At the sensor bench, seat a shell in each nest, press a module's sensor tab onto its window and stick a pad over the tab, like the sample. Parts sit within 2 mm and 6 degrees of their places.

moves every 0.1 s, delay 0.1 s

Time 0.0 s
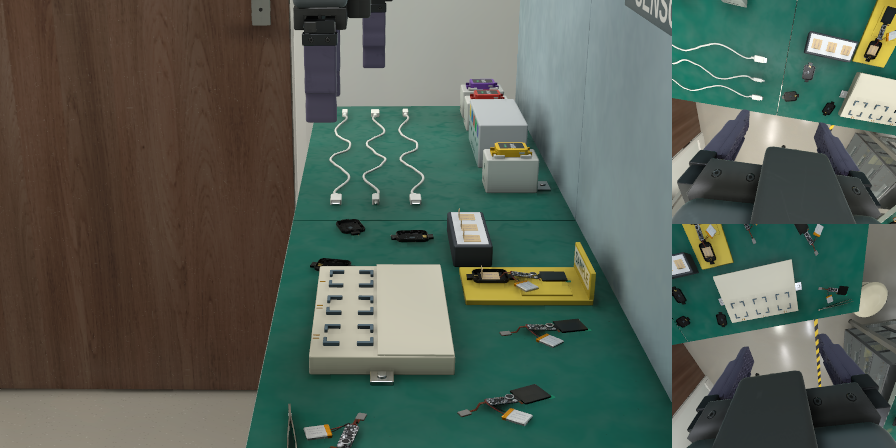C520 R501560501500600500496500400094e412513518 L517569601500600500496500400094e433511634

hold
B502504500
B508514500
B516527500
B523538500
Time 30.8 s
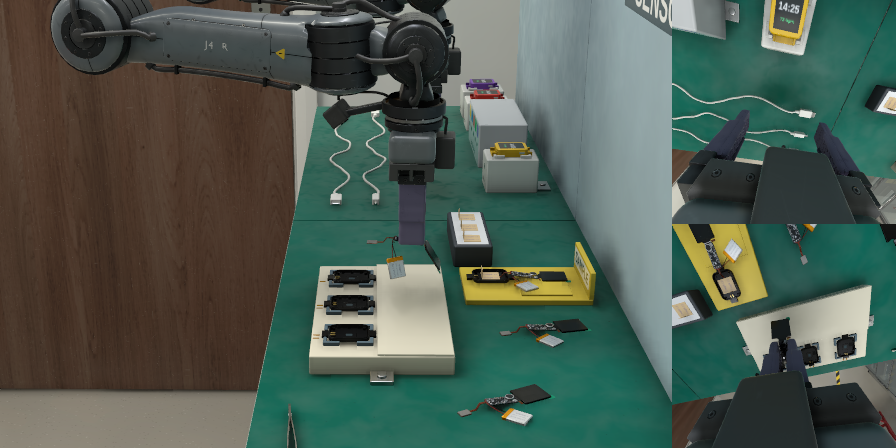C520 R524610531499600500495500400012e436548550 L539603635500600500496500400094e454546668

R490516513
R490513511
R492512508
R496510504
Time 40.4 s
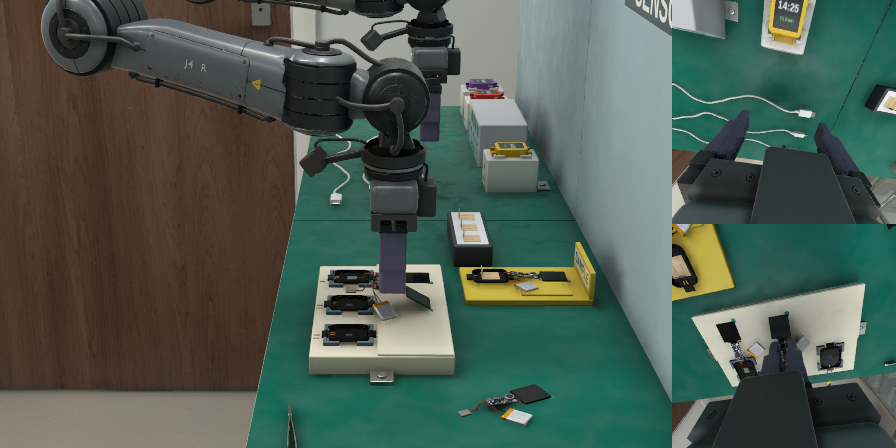C520 R519618518500600500496500400012e436548547 L539603635500600500496500400094e454546668

R500506500
R500503500
hold
hold
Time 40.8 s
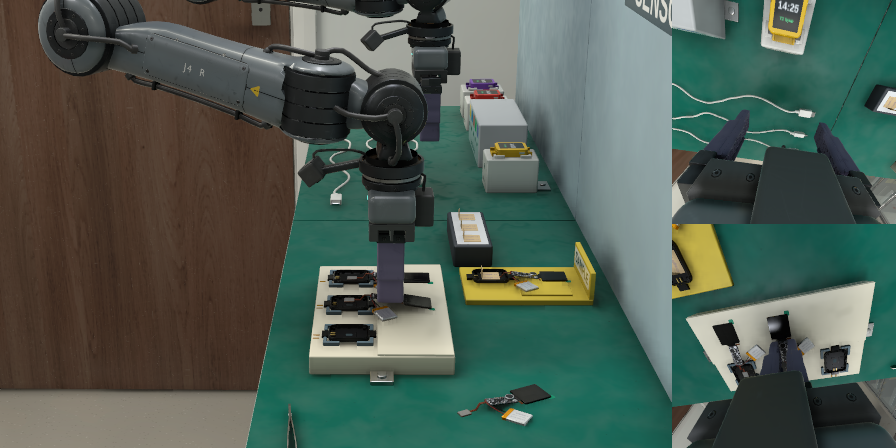C520 R518619518500600500496500400012e436548546 L539603635500600500496500400094e454546668

R500502500
R501504501
R501503501
R500502500500500500510
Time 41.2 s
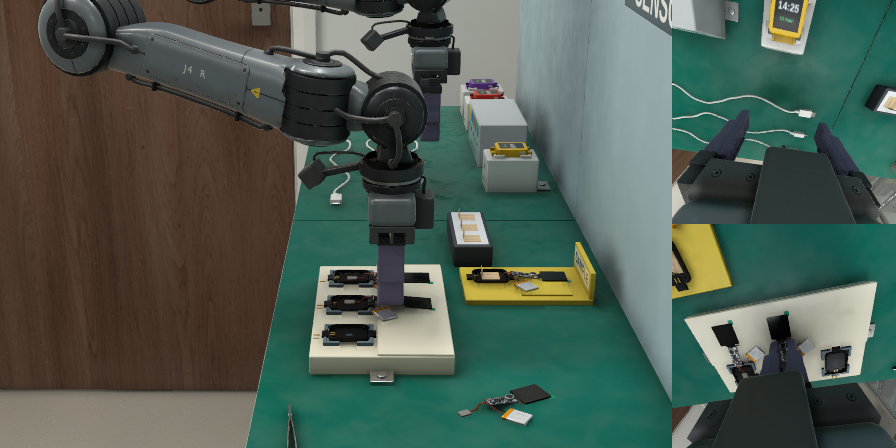C520 R519620518500600500497500400012e436547545 L539603635500600500496500400094e454546668

R500501500500500500504
hold
R500500500
hold
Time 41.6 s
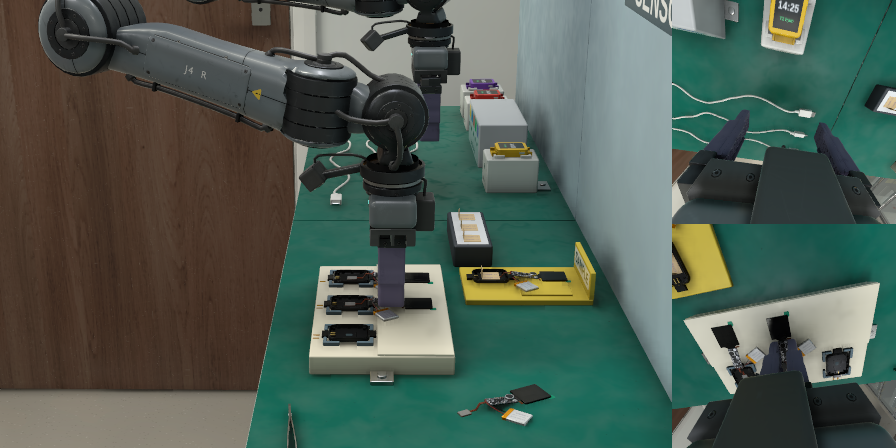C520 R519621518500600500497500400022e436547545 L539603635500600500496500400094e454546668

hold
hold
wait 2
R500496500
R499493500500500500484
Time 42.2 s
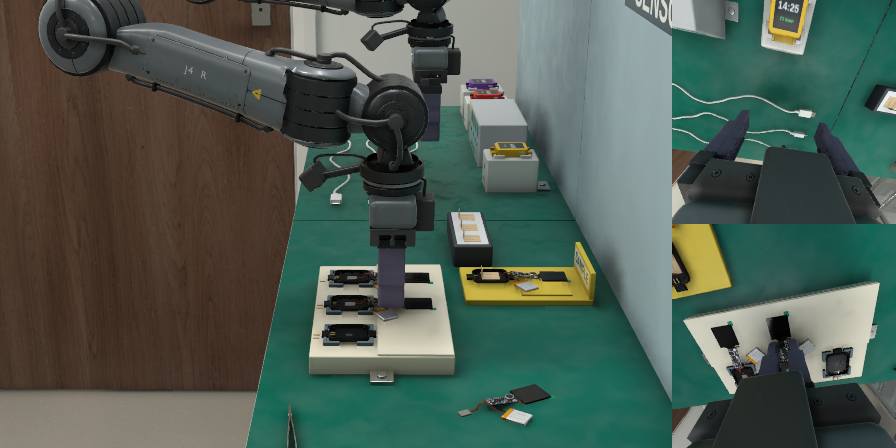C520 R519620518500600500497500400016e436548546 L539603635500600500496500400094e454546668

R493495500
R486498500
R479500501
R476499501
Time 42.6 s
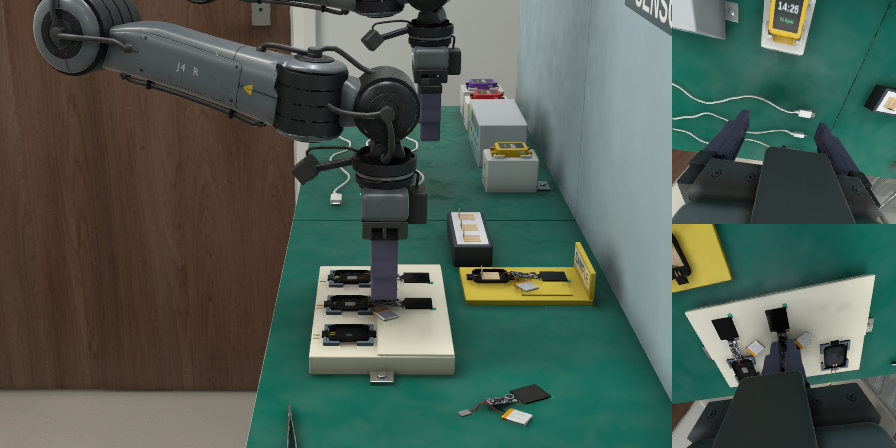C520 R515619518500600500497500400000e431548548 L539603635500600500496500400094e454546668

R480501500
R487503500
R494505500
R499506500
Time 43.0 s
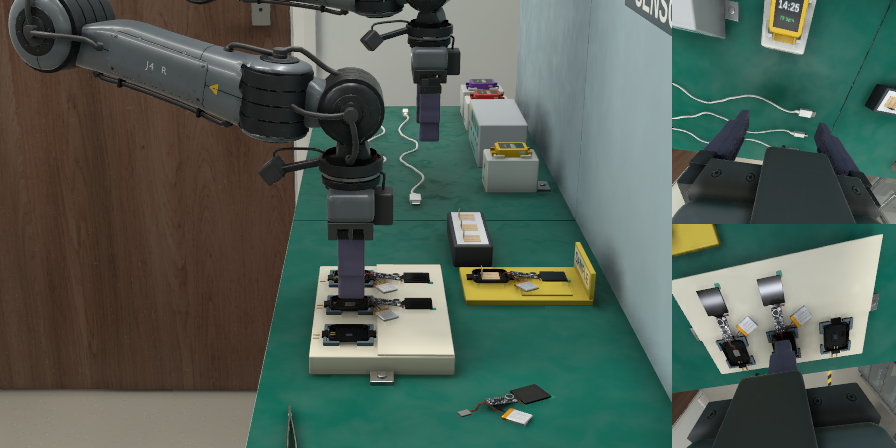C520 R507619519500600500497500400000e425547550 L539603635500600500496500400094e454546668

R500507500
R501506500
R500504500
hold
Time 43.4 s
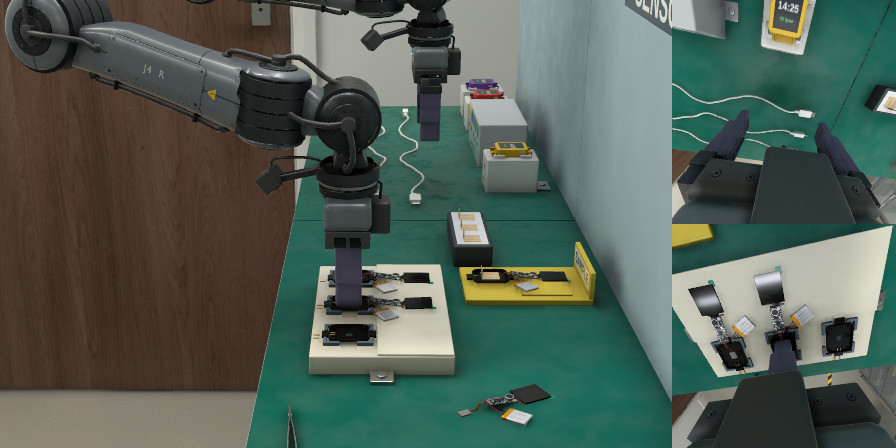C520 R507621519500600500497500400000e425547549 L539603635500600500496500400094e454546668

hold
R499496500
R501490498500500500521
R511490488500497500500
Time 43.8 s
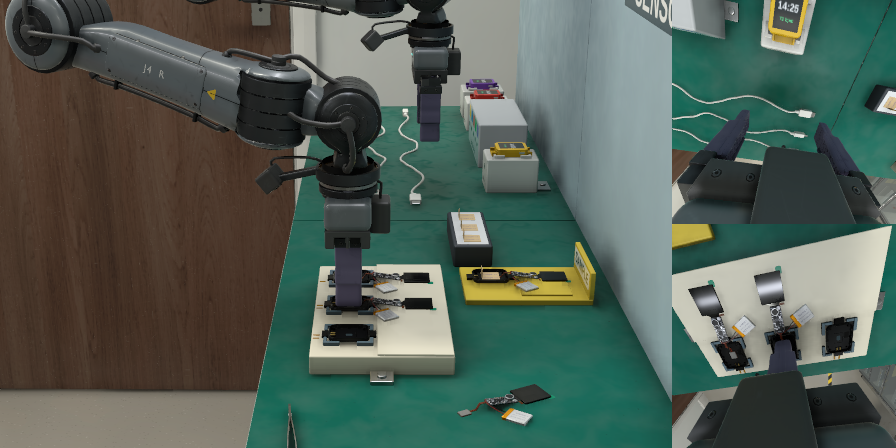C520 R507620518500600500497500400000e426547550 L539604635500600500496500400094e454546668

R521494476500493500500
R529496467500490500500
R532498462500488500500
R534499460500488500500
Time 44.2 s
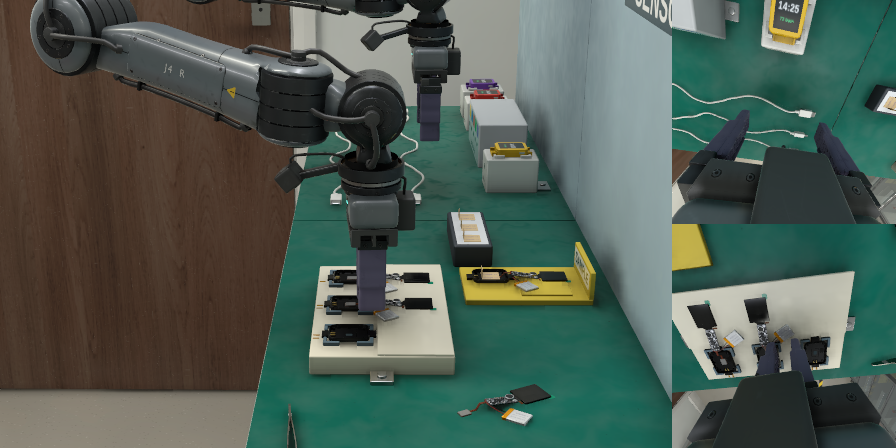C520 R518618505500600500511500401021e440547542 L539603635500600500496500400094e454546668

R534499460500488500500
R534499460500487500500
R534501460500487499500
R534503461500488499500
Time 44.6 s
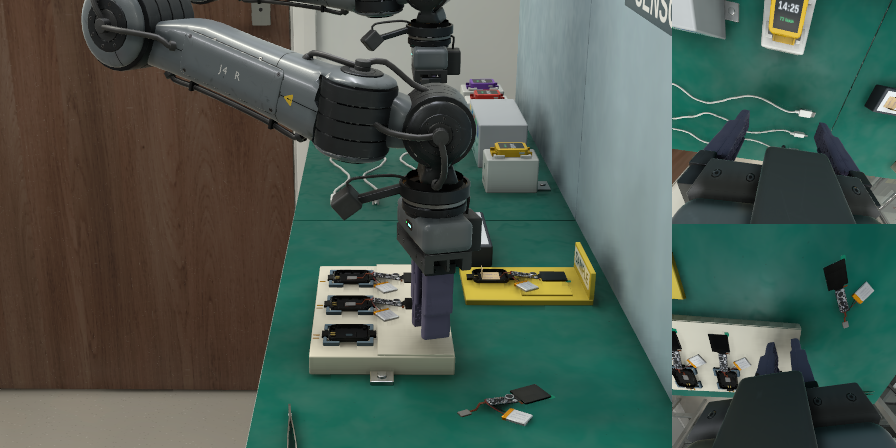C520 R532618489499600500528500404021e458540525 L539603635500600500496500400094e454546668

R531506464500489500500
R523510472500491500500
R514513482499494500500
R505511492
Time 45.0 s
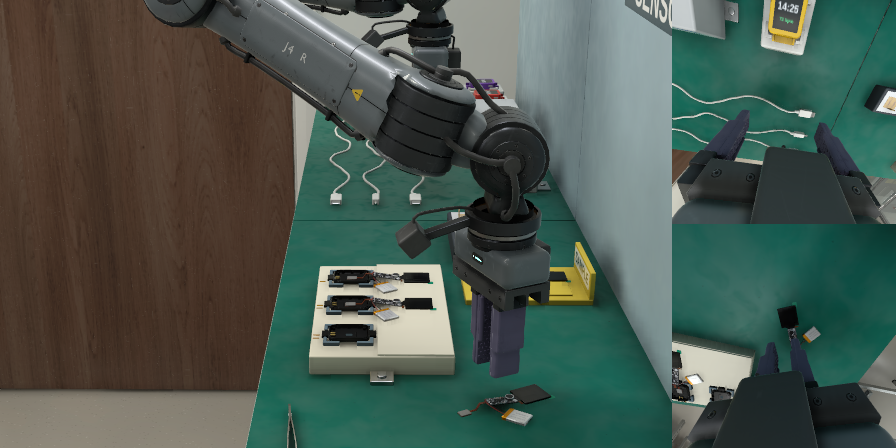C520 R544622474500600500543500410021e476525512 L539603635500600500496500400094e454546668

R500507499
hold
hold
hold
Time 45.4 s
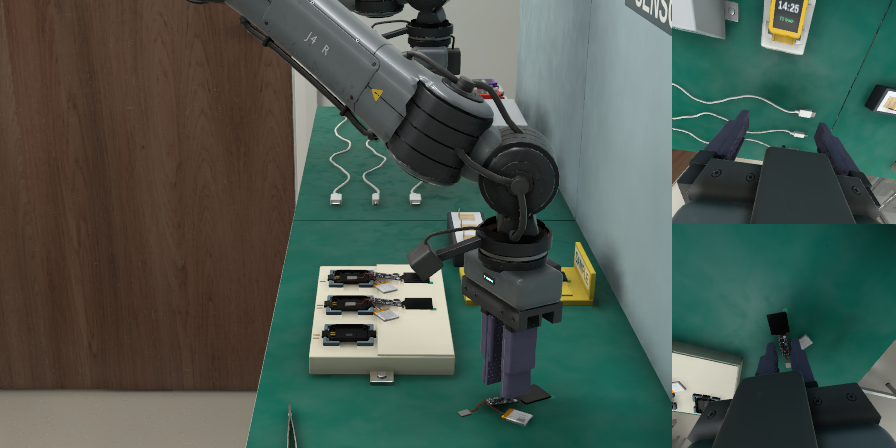C520 R544623473500600500543500410021e477524512 L539604635500600500496500400094e454546668

R501505501
R500509501
R500507501
R500505500
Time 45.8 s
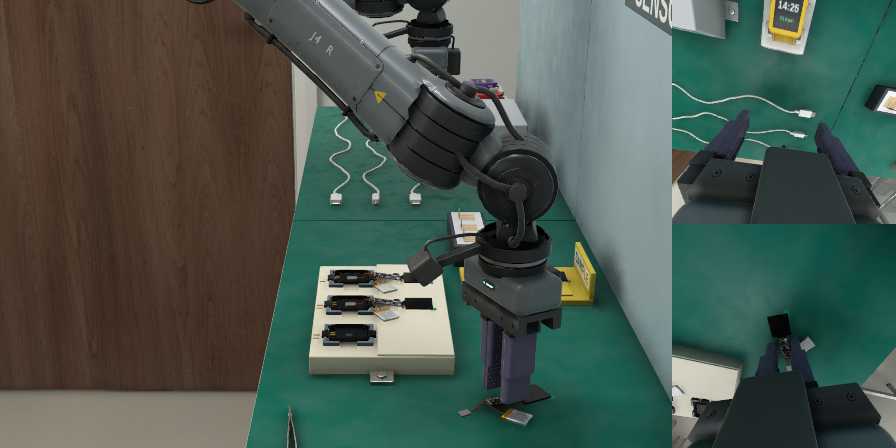C520 R544626474500600500543500410021e480522512 L539603635500600500496500400094e454546668

hold
hold
hold
hold
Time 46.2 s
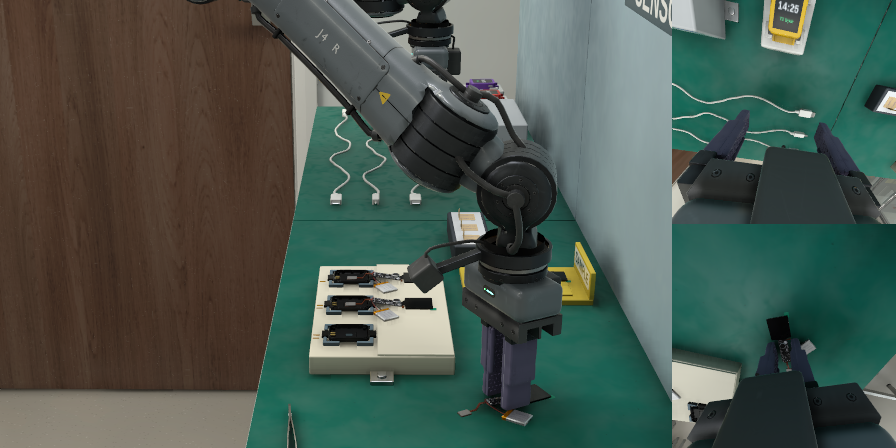C520 R544627474500600500543500410021e481521512 L539603635500600500496500400094e454546668

R500501500
R500501500500500500486
hold
hold
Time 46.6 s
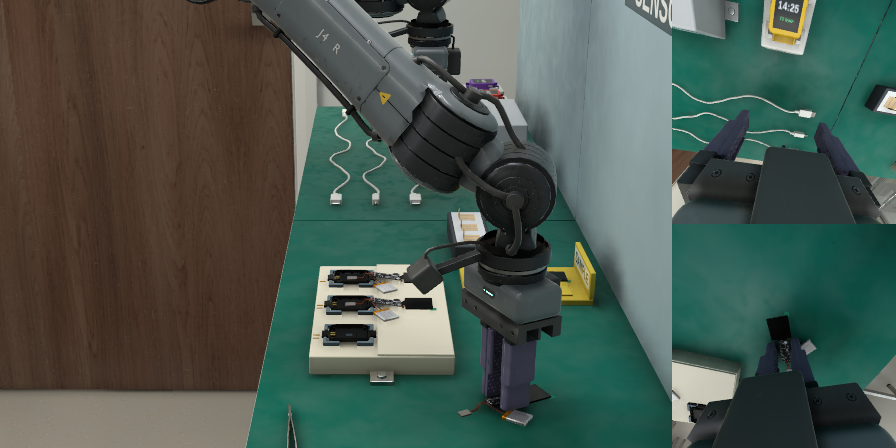C520 R544627474500600500543500410013e482520512 L539603635500600500496500400094e454546668

hold
hold
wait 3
R500495500
R500489500
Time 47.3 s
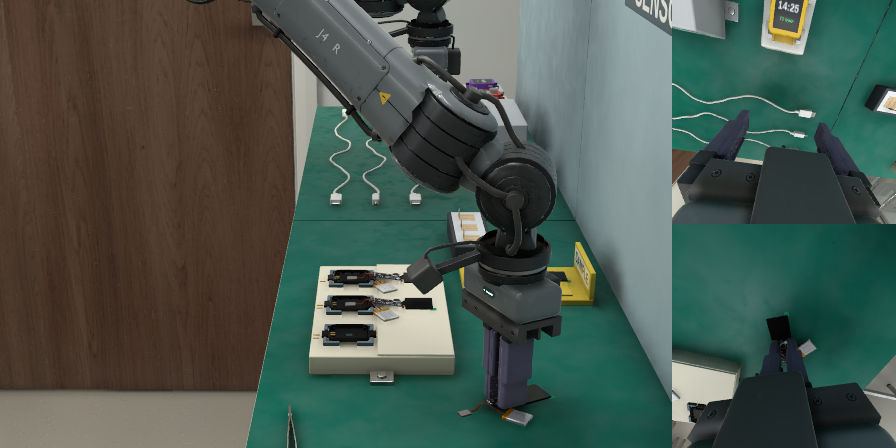C520 R544627474500600500543500410012e480521512 L539603635500600500496500400094e454546668

R500484500
R500479501501501500500
R500471501501502500500
R497465502500504500500
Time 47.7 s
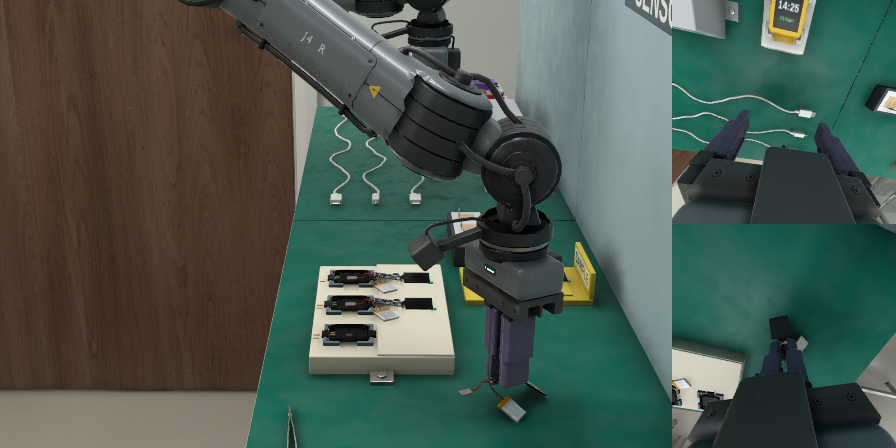C520 R544616474500600500542500409012e473527513 L539603635500600500496500400094e454546668

R485472514500512500500
R470484527501521500500
R459497535501525501500
R458505535500525501500
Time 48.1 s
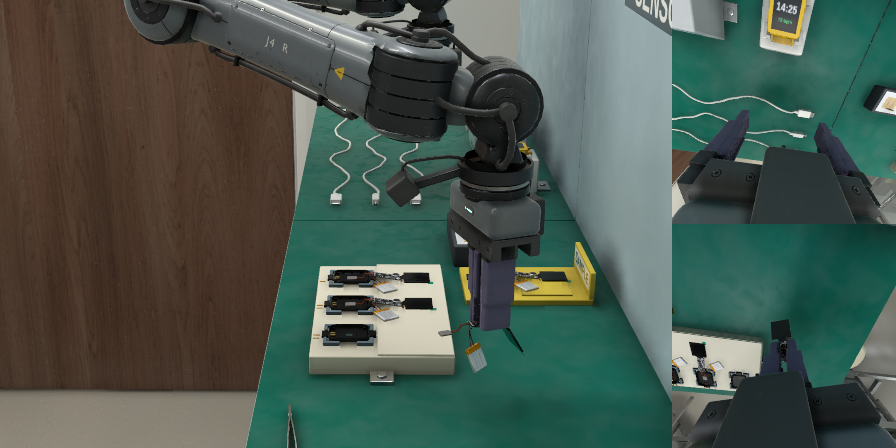C520 R536607482500600500521500402012e459540527 L539603635500600500496500400094e454546668

R466510531500519500500
R474513525500511500500
R482513519500505501500
R488513515
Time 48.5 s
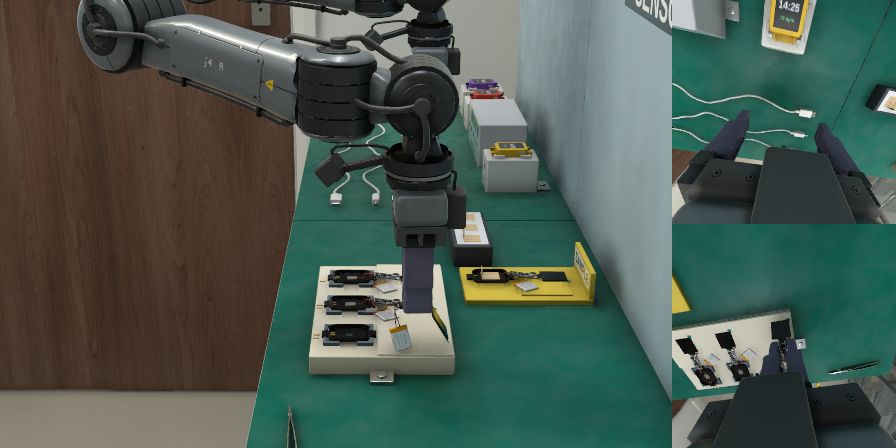C520 R522612494500600499497499400012e445546538 L539603635500600500496500400094e454546668

R491513512
R493512510
R496510505
R499508501
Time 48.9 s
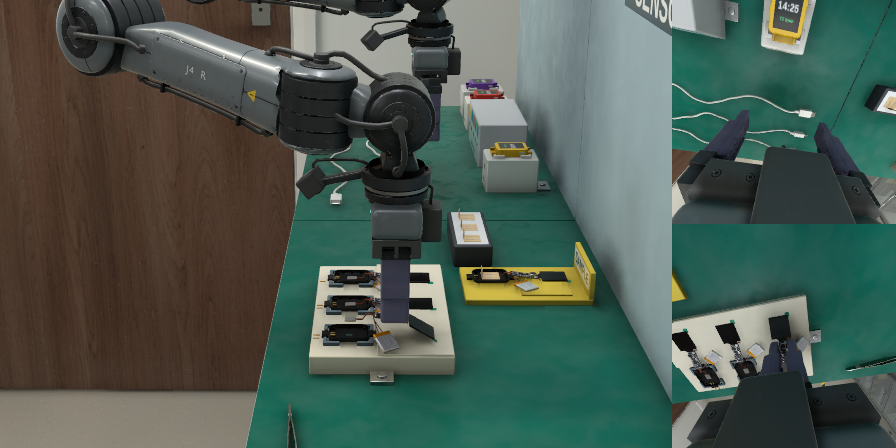C520 R518617499499600500496500400012e441546539 L539603635500600500496500400094e454546668

R500505499
R500503500
hold
hold
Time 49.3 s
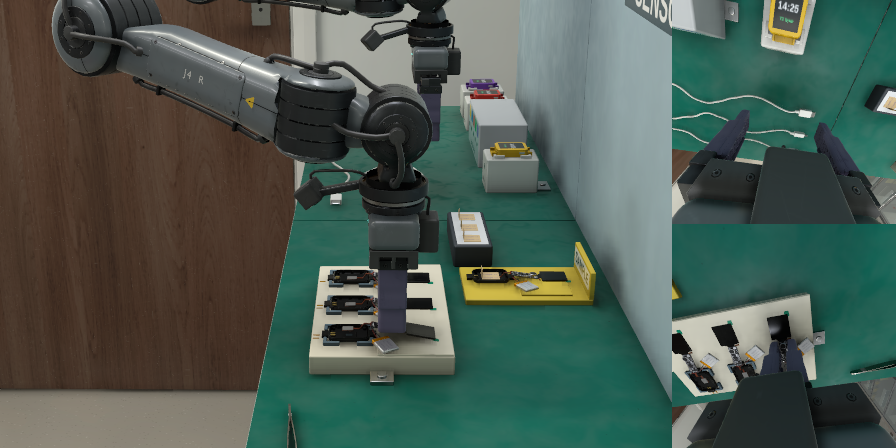C520 R518619499499600500496500400012e441546538 L539603635500600500496500400094e454546668

hold
hold
R501502500
R501504500
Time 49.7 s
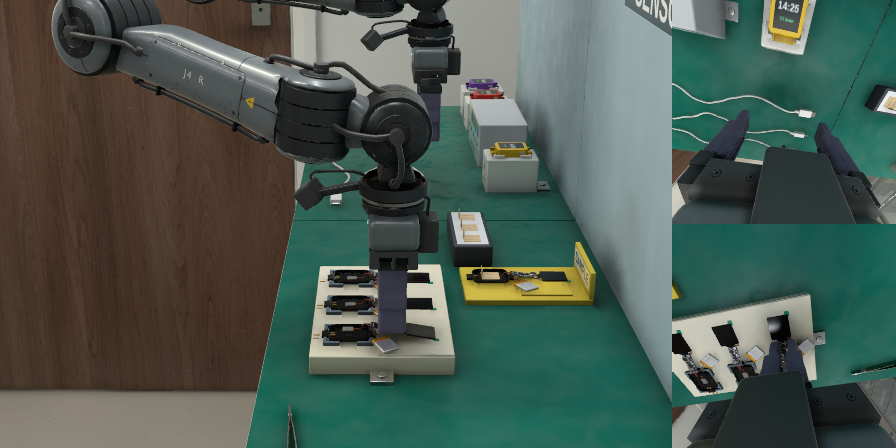C520 R518619499499600500496500400012e441546538 L539603635500600500496500400094e454546668

R501504500
R500503500500500500510
R500501500500500500504
hold
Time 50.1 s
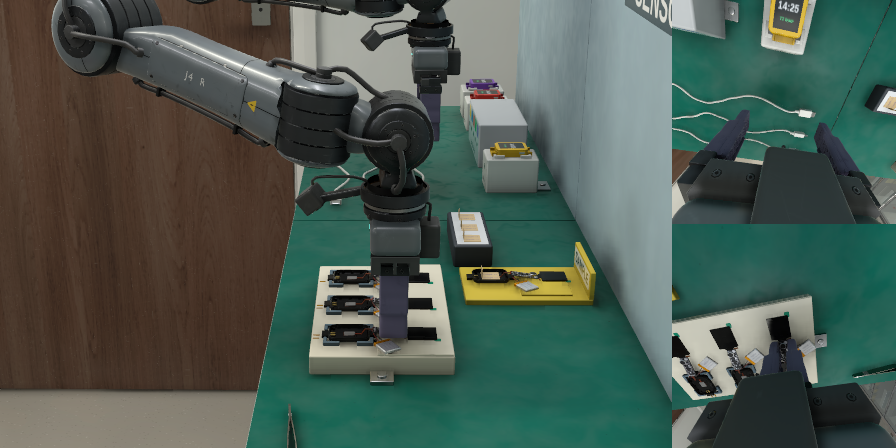C520 R518621499499600500496500400012e441546537 L539603635500600500496500400094e454546668

hold
hold
hold
hold
R500496500
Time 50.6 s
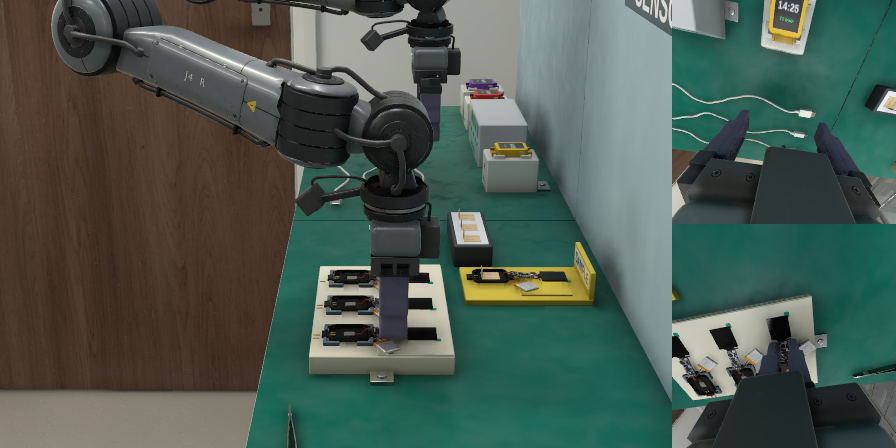C520 R518621499499600500496500400016e441546537 L539603635500600500496500400094e454546668

R498493500500500500484
R493494500
R486498500
R479500501
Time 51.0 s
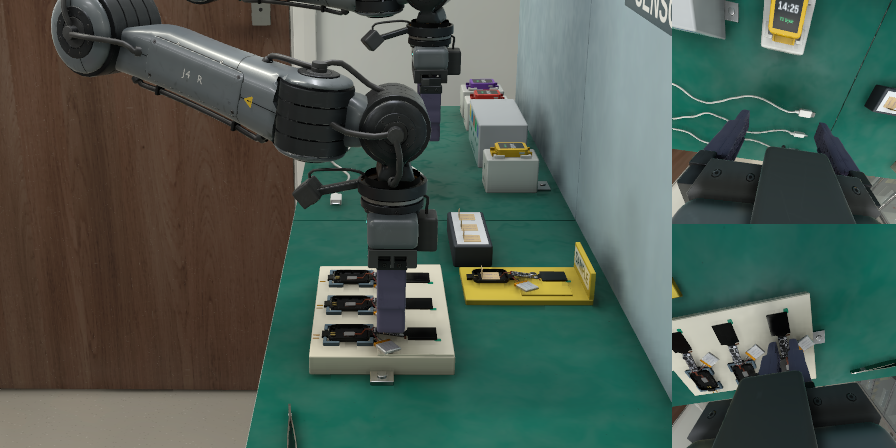C520 R515619499500600500496500400016e439547540 L539603635500600500496500400094e454546668

R476500501
R481501501
R488503500
R494505499
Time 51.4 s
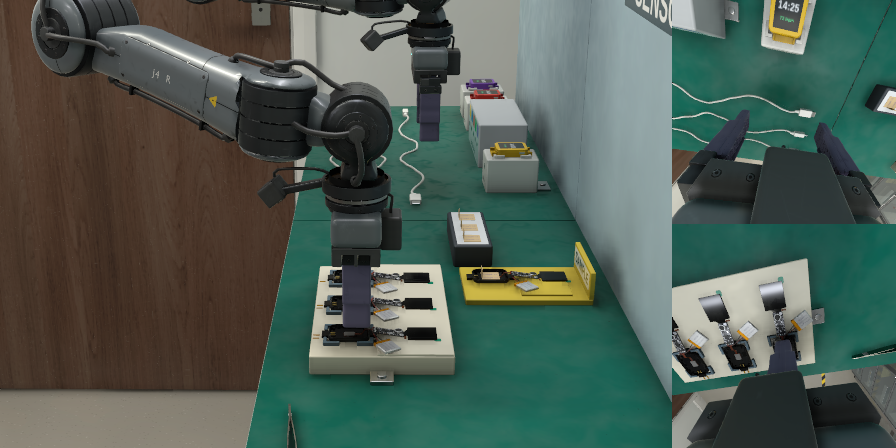C520 R507619500499600500496500400000e433547543 L539604635500600500496500400094e454546668

R498506500
R500507500
R500506500
R500503500
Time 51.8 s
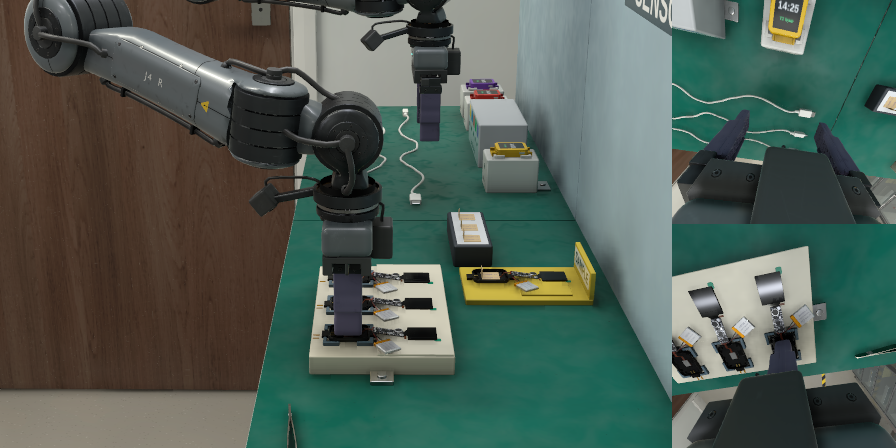C520 R506621499499600500496500400000e432547542 L539603635500600500496500400094e454546668

hold
hold
R500496501
R501489503500501500514
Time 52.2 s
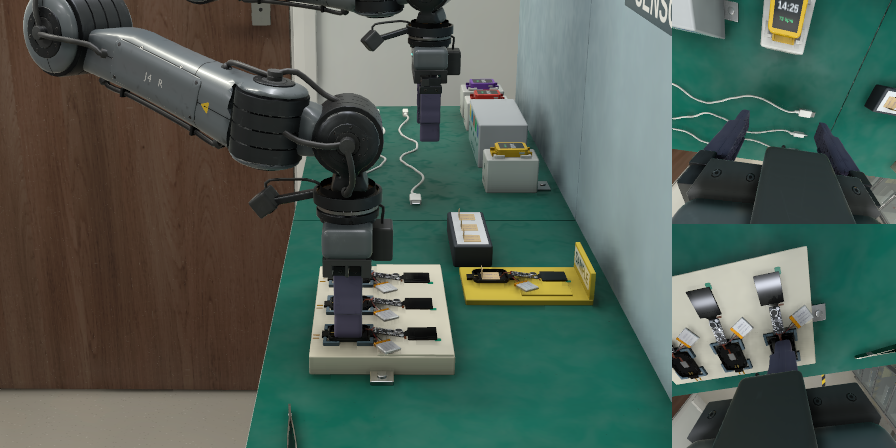C520 R506621500499600500496500400000e432547543 L539604635500600500496500400094e454546668

R505481511500507500500
R511477521500514500500
R518483535500521500500
R523490545500526500500
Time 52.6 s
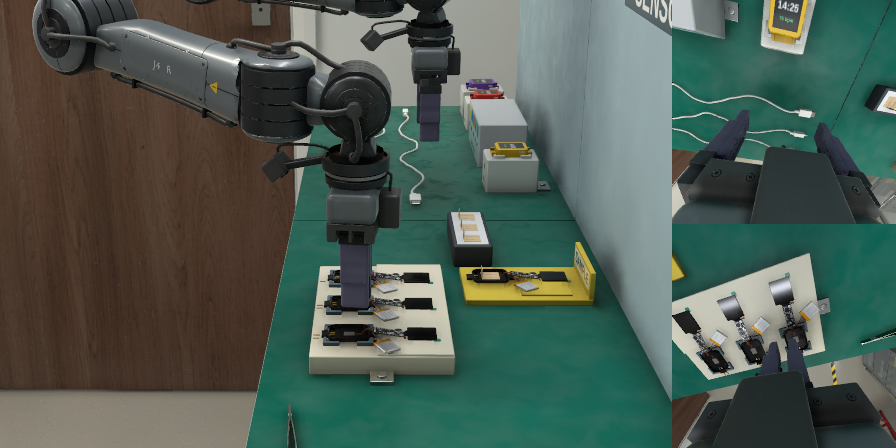C520 R511612509500600500476500403014e433548549 L539603635500600500496500400094e454546668

R524496548500528500500
R524499549500529500500
R524500549500529500500
R525500549500529499500
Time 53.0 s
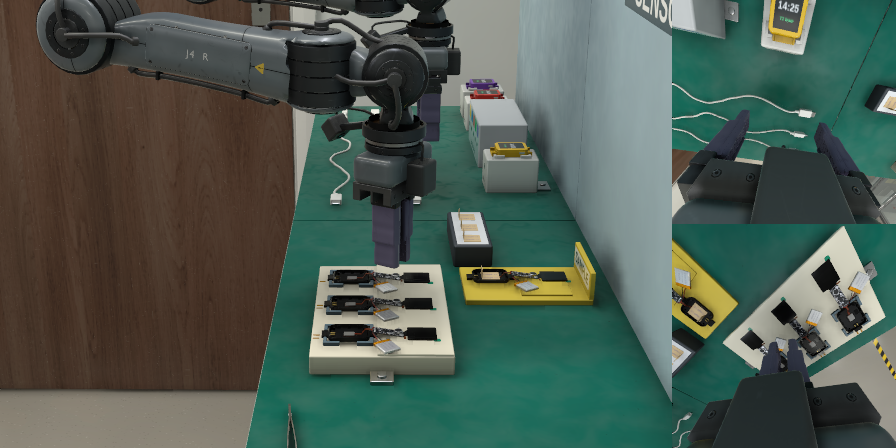C520 R522611530499600500437499422014e435548550 L539603635500600500496500400094e454546668

R525500548500529499500
R524501549500529500500
R525500549500529500500
R525500549501529500500
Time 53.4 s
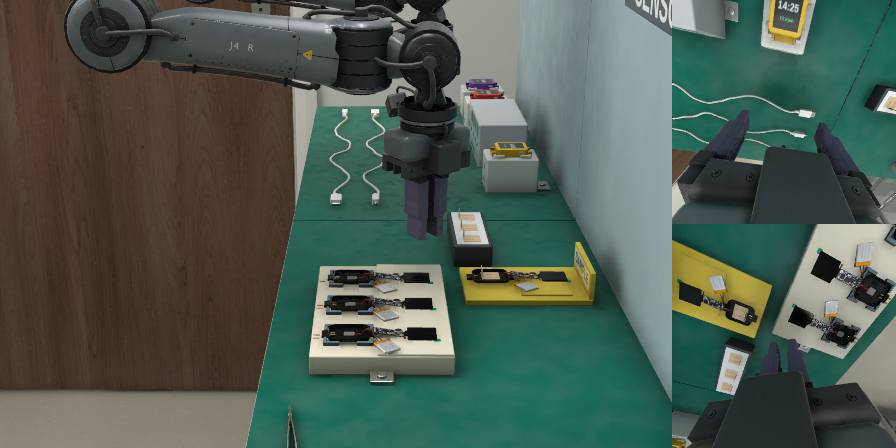C520 R533612552499600499409499458014e444547551 L539603635500600500496500400094e454546668

R524501549501529499500
R523503547500527499500
R518507536500522500500
R513509525500515500500
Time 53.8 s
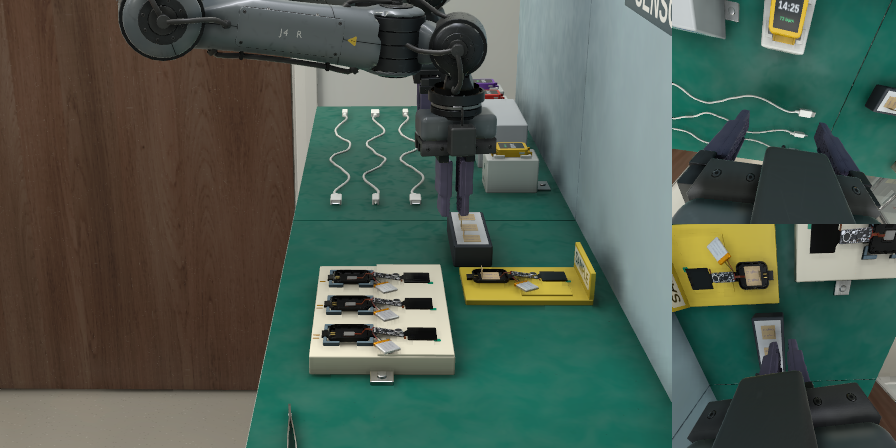C520 R543613571500600500400500497014e456544558 L539603635500600500496500400094e454546668

R506508512500508500500
R501505503
R500502500
hold
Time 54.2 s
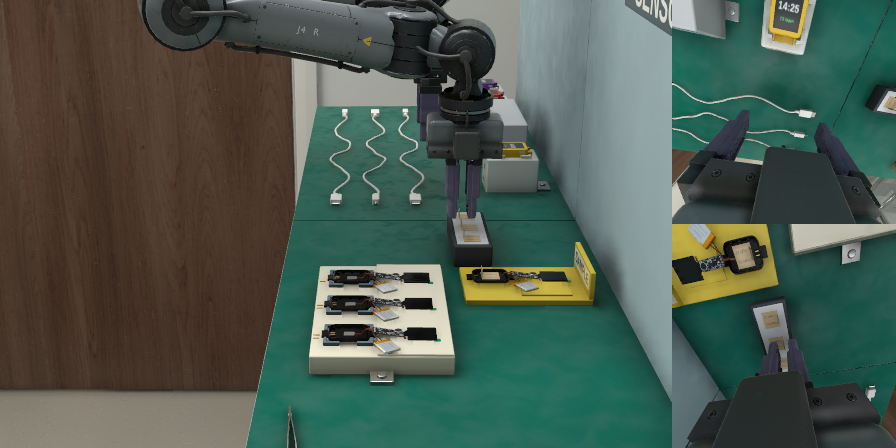C520 R545616575500600500400500504014e459543561 L539603635500600500496500400094e454546668

hold
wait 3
R500504500
R500507500
R500506501
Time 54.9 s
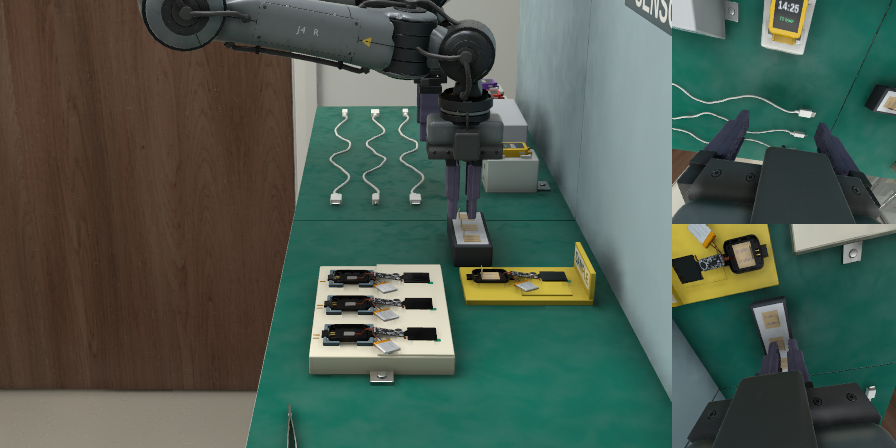C520 R545617575500600500400500504014e459543561 L539603635500600500496500400094e454546668

R500505500
hold
hold
R500500500500500500486
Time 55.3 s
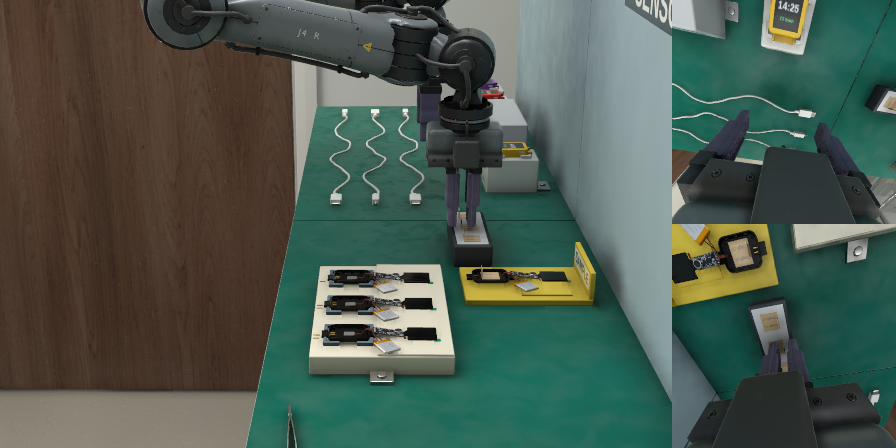C520 R545619575500600500400500504014e459543562 L539603635500600500496500400094e454546668

hold
hold
hold
hold
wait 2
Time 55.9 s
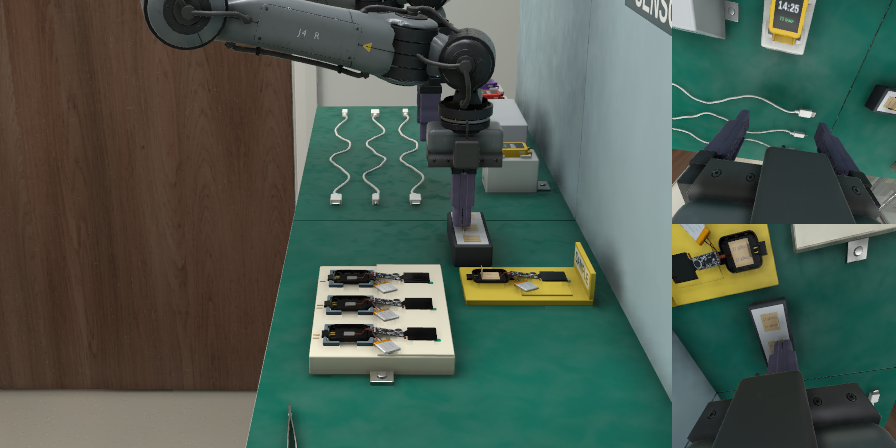C520 R545619575500600500400500504000e459543562 L539603635500600500496500400094e454546668

hold
R500494500
R498488499
R490487491
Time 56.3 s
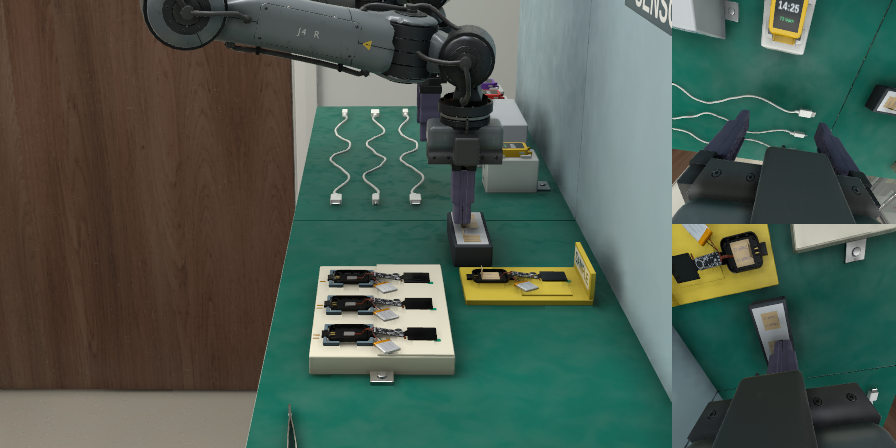C520 R544615574500600500400500504000e458543561 L539603635500600500496500400094e454546668

R481490481
R472494473
R466497467
R464500466
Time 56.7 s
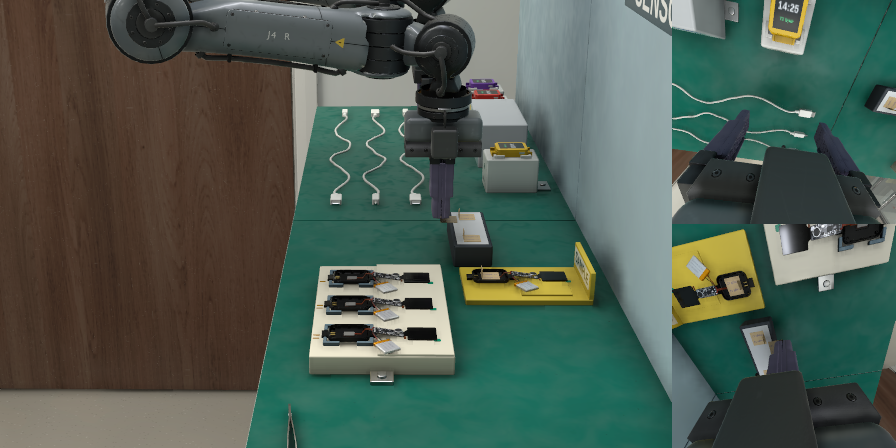C520 R533613564500600500400500504000e445547555 L539603635500600500496500400094e454546668

R465501466
R466500466
R465500466
R465503467
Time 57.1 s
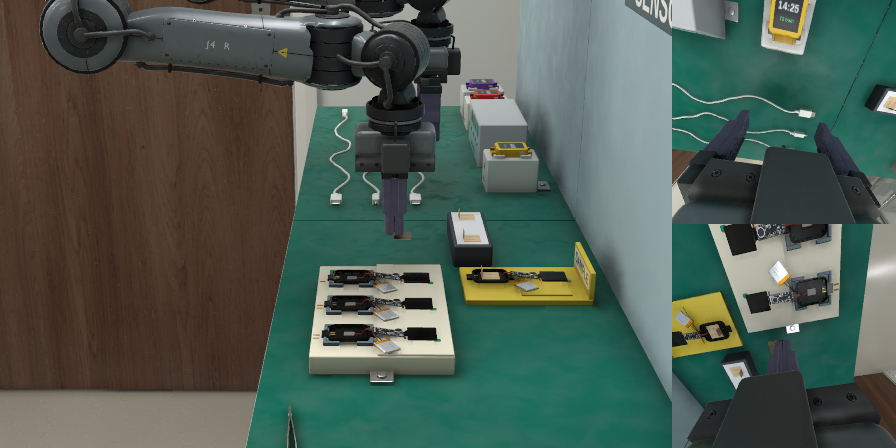C520 R517613548500600500400500504000e429548552 L539603635500600500496500400094e454546668

R467505469
R475507476
R484510484
R493510493
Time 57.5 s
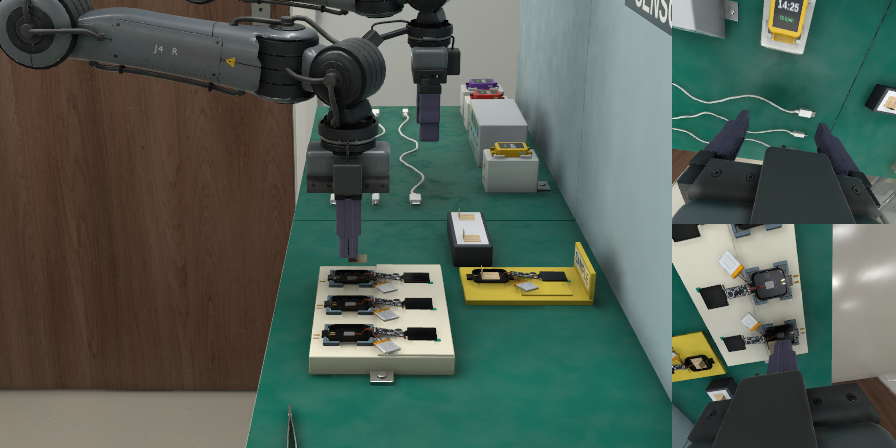C520 R506616538500600500400500504000e419547555 L539604635500600500496500400094e454546668

R498508498
R500505500
R500503500
hold
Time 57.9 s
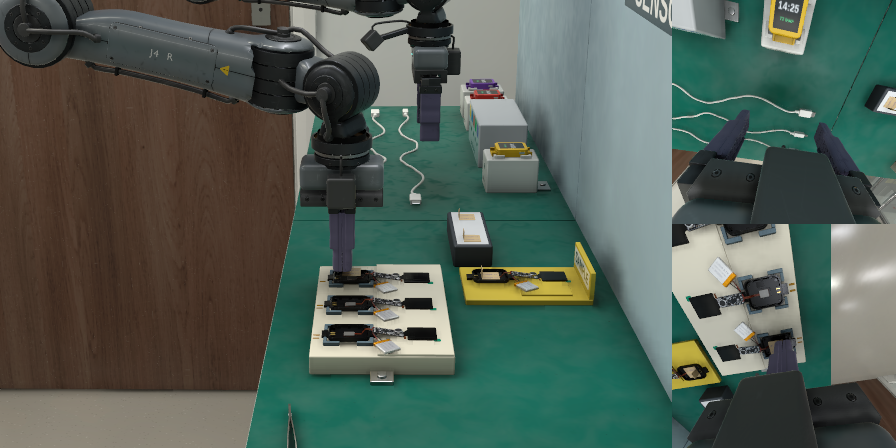C520 R505618537500600500400500504000e419546556 L539603635500600500496500400094e454546668

hold
hold
R501502500
R501504500
R500504500
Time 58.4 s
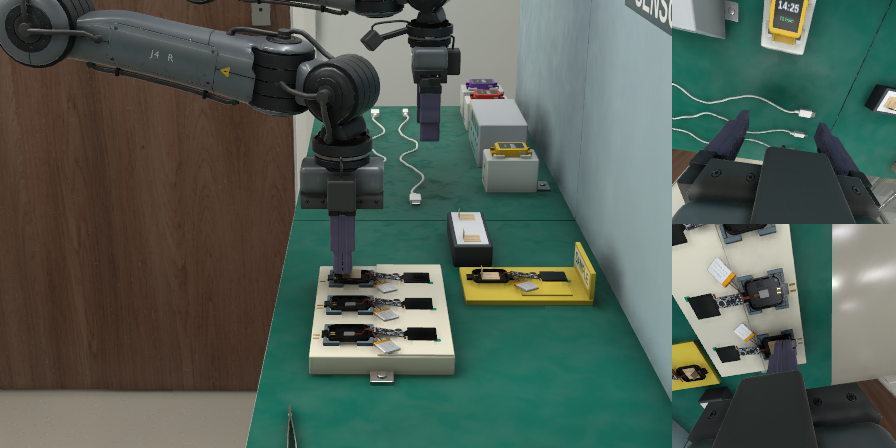C520 R506620537500600500400500504000e420547556 L539603635500600500496500400094e454546668

R499503500500500500530
Re497500498
hold
hold
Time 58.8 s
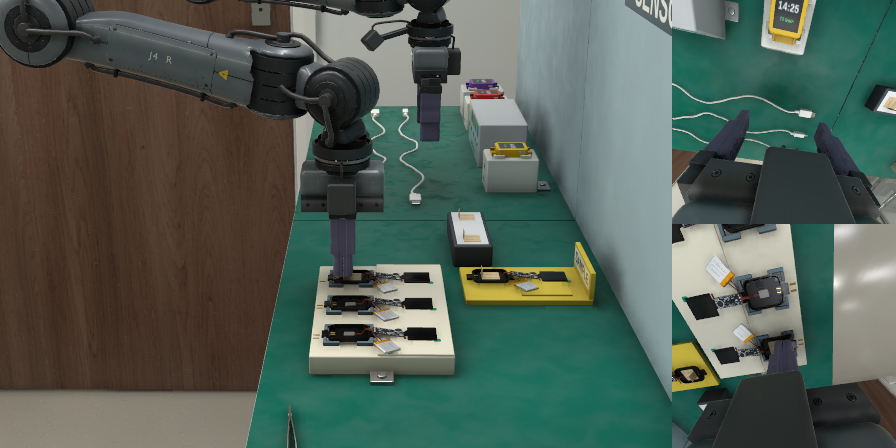C520 R505620537500600500400500504005e419547556 L539604635500600500496500400094e454546668

hold
hold
hold
hold
R498500500
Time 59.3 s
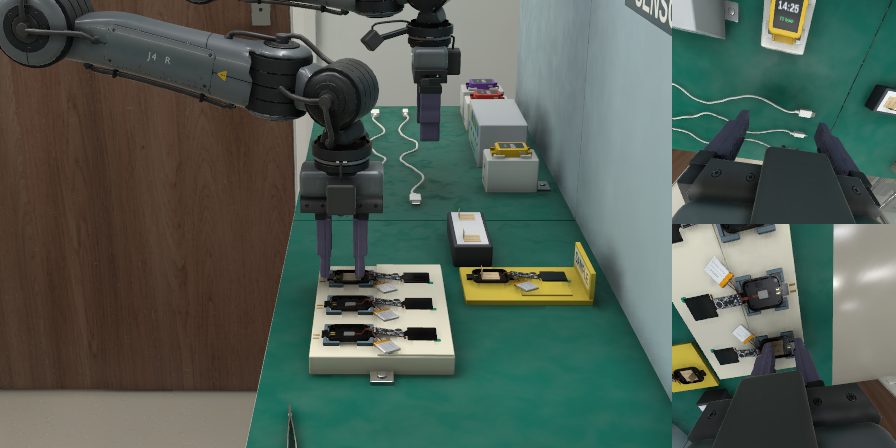C520 R505620537500600500400500504030e419547556 L539603635500600500496500400094e454546668

R495501500
R495502500
R498503500
R500503500
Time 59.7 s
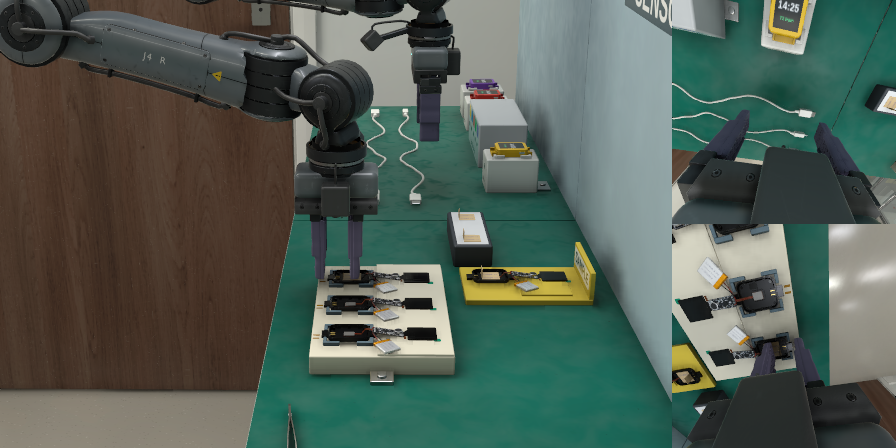C520 R504621537500600500400500504030e418546556 L539603635500600500496500400094e454546668

R500503500
hold
R499503500
hold
